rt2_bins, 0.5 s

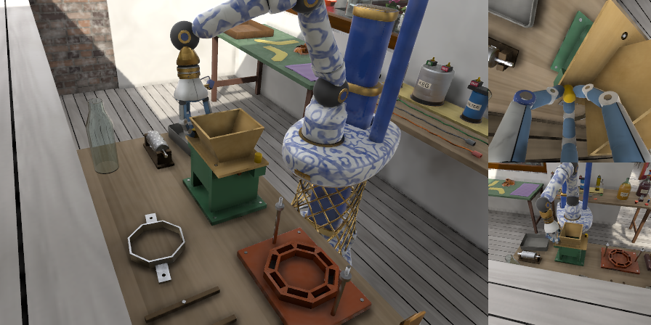R 490 -184 179, 8 21 -97, 35 91 22, 13, tips 0 -17 146, 13 7 146, -10 5 146. Camera 1100 464 663, -66 -51 -55, -64 77 6

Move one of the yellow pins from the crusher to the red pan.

0 125 127 182 128 128 128 233 128 126 129 131 130 132 125 130 131
